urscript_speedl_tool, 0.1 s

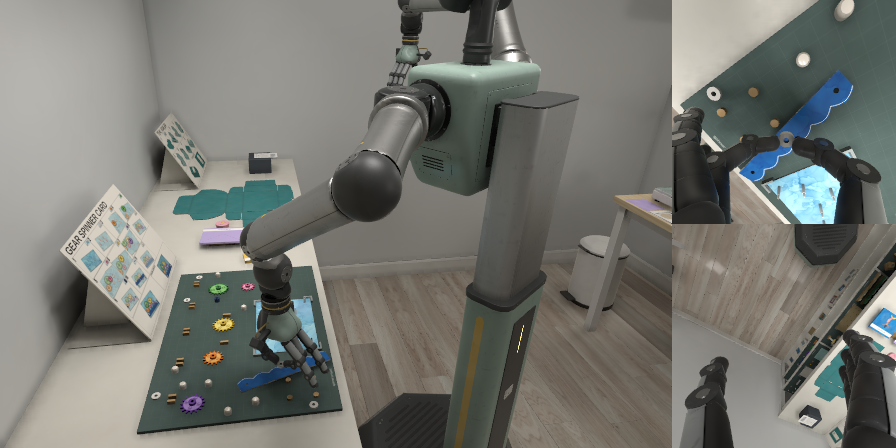R 264 256 1740, 0 100 0, -72 0 -69, 126, tips 0 -75 145, 23 74 147, 0 74 147, -23 74 147. L -107 696 766, 5 100 -3, -89 5 45, 12, tips 0 18 129, 23 -91 138, 0 -12 131, -23 -91 138. Base. Camera 744, 1 42 91, 100 -1 0

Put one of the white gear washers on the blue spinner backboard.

speedl(in_tool([-0.003, -0.002, 0.002, 0.00, 0.00, 0.00]), a=5) # right
rq_move(0) # right
set_thumb([0.000, 0.000, 0.000]) # right
set_index([0.000, 0.000, 0.000]) # right
set_middle([0.000, 0.000, 0.000]) # right
set_ring([0.000, 0.000, 0.000]) # right
speedl(in_tool([-0.113, 0.034, -0.005, -0.06, -0.06, -0.63]), a=5) # left
rq_move(255) # left
set_thumb([0.000, 0.000, 0.000]) # left
set_index([0.000, 0.000, 0.000]) # left
set_middle([0.000, 0.000, 0.000]) # left
set_ring([0.000, 0.000, 0.000]) # left
set_base([0.000, 0.000, 0.00])
